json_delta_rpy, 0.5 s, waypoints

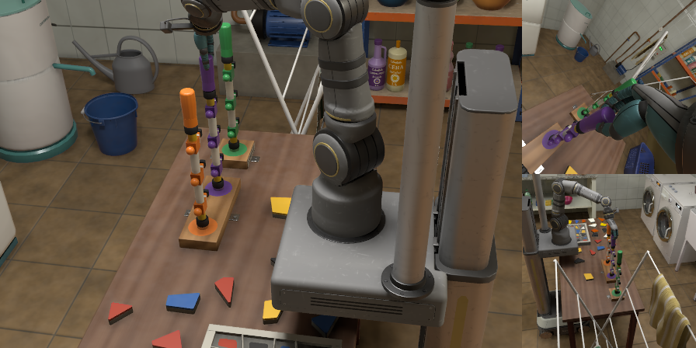R 390 -273 369, 1 1 -100, 19 -98 0, 21, tips 12 23 104, 21 56 106, 4 56 105. Base. Camera -20 1079 1069, 18 -79 -58, -98 -19 -4

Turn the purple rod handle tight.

{"arm": {"position": {"x": 1.0, "y": -1.7, "z": -0.1}, "rotation": {"roll": -0.3, "pitch": 0.0, "yaw": -66.2}, "grip": 0.07, "thumb": {"thumb_x": 4.8, "thumb_y": 28.8, "thumb_z": -12.0}, "index": {"index_x": -3.1, "index_y": -16.9, "index_z": -6.0}, "middle": {"middle_x": 0.4, "middle_y": -12.9, "middle_z": -5.1}}, "base": {"forward": 0.0, "left": -0.1, "turn_left": 0.0}}
